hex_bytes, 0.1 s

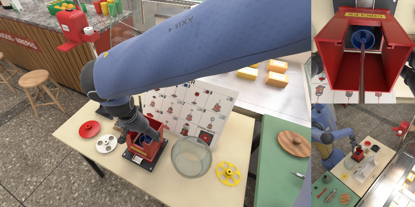R -68 548 347, 13 96 26, -88 -1 47, 114, tips 0 -69 177, 15 67 178, -15 68 178. Base. Camera 709, -2 74 68, 100 2 0

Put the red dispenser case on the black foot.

80681B80A7FC7E48015A2800800800800800800800800800800800800
